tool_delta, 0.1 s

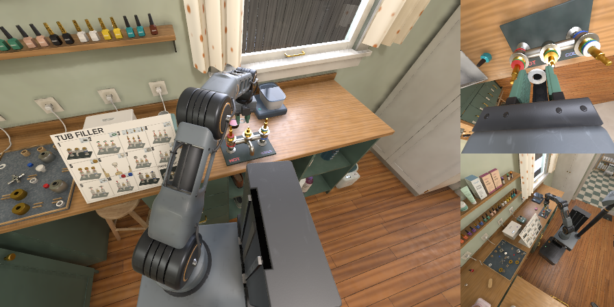R 52 543 617, -1 100 0, 98 1 20, 30. Base. Head -95 52. Camera 739, 0 79 62, 100 0 0

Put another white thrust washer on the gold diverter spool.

R494522521500500491497 B500500500 E501500
